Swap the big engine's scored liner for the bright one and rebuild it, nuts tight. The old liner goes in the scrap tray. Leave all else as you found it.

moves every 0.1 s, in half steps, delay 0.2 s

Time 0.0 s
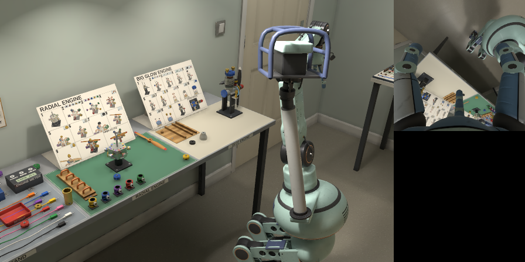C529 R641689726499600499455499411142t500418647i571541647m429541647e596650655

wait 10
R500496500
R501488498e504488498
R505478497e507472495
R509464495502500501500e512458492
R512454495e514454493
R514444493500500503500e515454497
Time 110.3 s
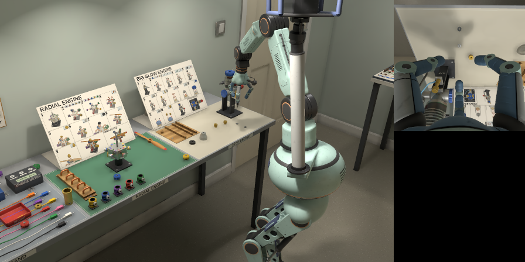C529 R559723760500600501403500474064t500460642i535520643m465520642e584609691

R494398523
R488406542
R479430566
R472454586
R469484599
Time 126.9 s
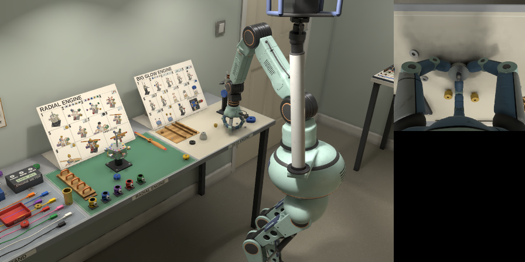C529 R550769743500600501403500474036t500473632i522512631m477512632e567628707

Ri502501500m498502500
Ri502501501m498502501
Ri502501501
Rt500500501i501501501
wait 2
R500482500
R500462500
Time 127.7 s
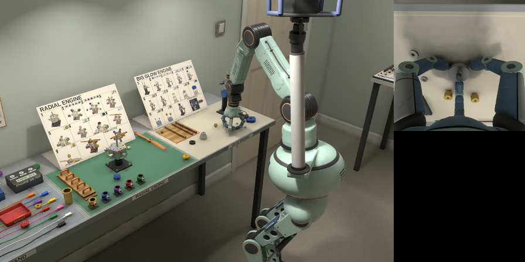C529 R550769743500600501403500474045t500469633i526515632m474515633e567628707

R501438498
R500416500
R500404506
R501400511
R500402518
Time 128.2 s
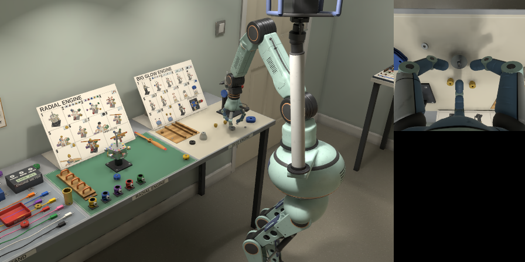C529 R550753743500600501403500474045t500469633i526515632m474515633e574617697

R498402527
R500402534
R499404538
R498406543
R497408544
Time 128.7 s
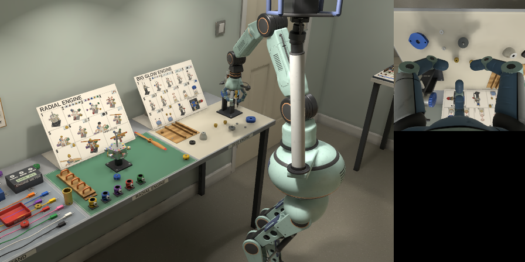C529 R550726750500600501403500474045t500469633i526515632m474515633e581609688

R499412548
R499414554
R497420563
R496430573
R496448586
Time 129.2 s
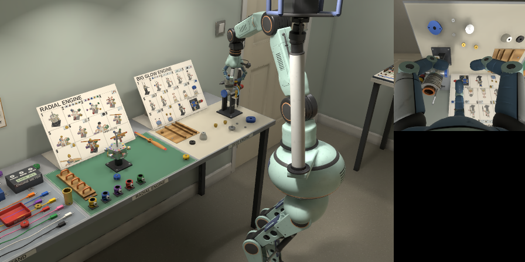C529 R550702763500600501403500474045t500469633i526515632m474515633e583609689

R496470596
R493502599
R494530591
R496556570
R497574547
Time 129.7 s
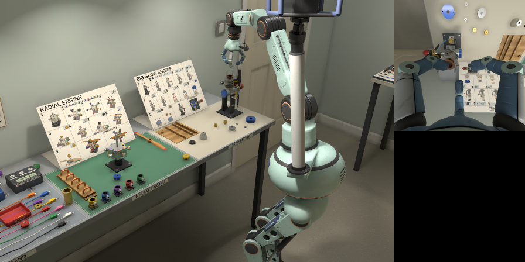C529 R548693787500600500403500474045t500469633i526515632m474515633e580622708

R498572524
R499560510
R500544503
R500528500
R500514500
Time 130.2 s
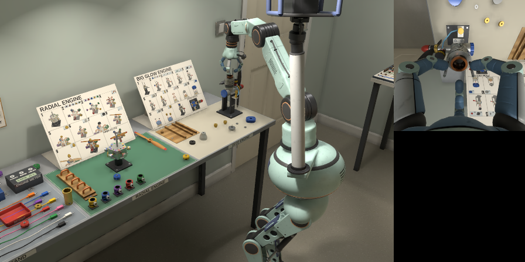C529 R548710796500600500403500474045t500469633i526515632m474515633e578630716

R500506500
hold
hold
Rt500504500i496498500m504498500
Rt500509500
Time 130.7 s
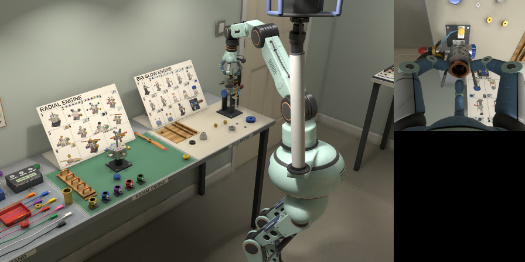C529 R548713796500600500403500474045t500469633i526515632m474515633e578631716

Rt500506500i496498500m504497500
Rt500504500i496498500m504497500
Rt500499499i499499499m501499499
Rt500501498i496498498m504498498
Rt500500499i498499499m502499499
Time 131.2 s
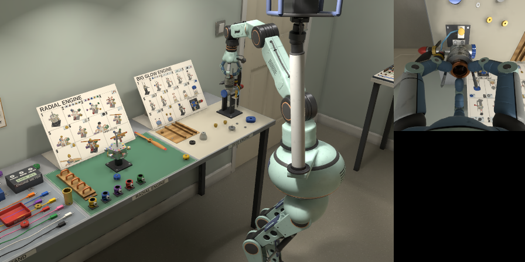C529 R548713796500600500403500474033t500476632i521512632m479512632e578630716

Rt500501500
Ri498499499m502499499
Rt500502500i497498499m503499499
hold
Rt500502499
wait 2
R500498500
R500494500i496498498m504498498
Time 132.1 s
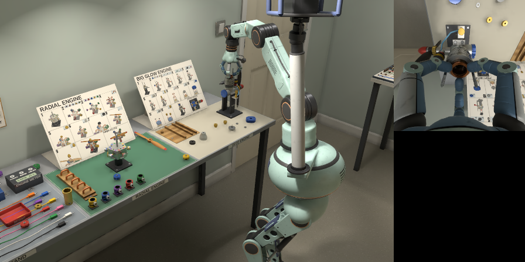C529 R548713796500600500403500474032t500477632i521512632m479512632e578630716

R500488500
R500484500
R500480500
R500478500
R500474500
